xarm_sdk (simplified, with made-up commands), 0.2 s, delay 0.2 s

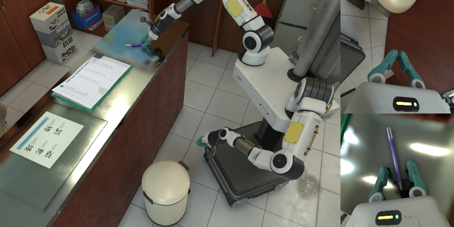R 463 -581 776, 63 -18 -75, -27 -96 0, 42. L 366 -24 525, 43 -47 -77, 52 -57 64, 0. Camera 783 608 1652, -24 -59 -77, -93 36 1
right.set_servo_cartesian([462.5, -580.7, 776.2, 179.9, -41.2, -15.5])
right.set_gripper_position(490)
left.set_servo_cartesian([366.0, -23.9, 525.0, 140.2, 0.1, 42.6])
left.set_gripper_position(0)

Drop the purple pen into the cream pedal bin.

right.set_servo_cartesian([463.4, -581.2, 774.9, 179.9, -41.2, -15.5])
right.set_gripper_position(372)
left.set_servo_cartesian([366.0, -24.1, 525.2, 140.2, 0.0, 42.6])
